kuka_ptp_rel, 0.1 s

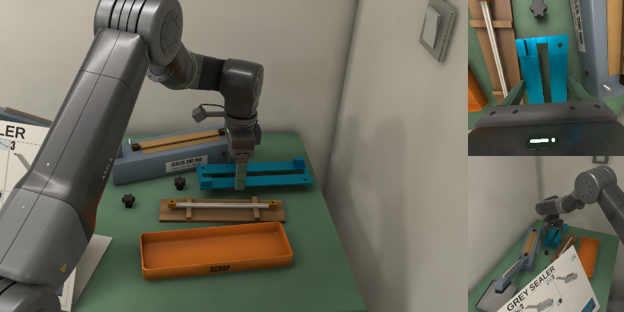R joints -3 66 50 0 64 61, 738 -33 39, 0 1 -100, 85 52 0, 85. Torso joints 470. Base. Camera -238 -389 780, 78 29 -56, 38 -92 5

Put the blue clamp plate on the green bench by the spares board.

PTP_REL {A1 0.01, A2 0.72, A3 -0.33, A4 0.00, A5 -0.41, A6 -0.01}
GRIP(75.4)
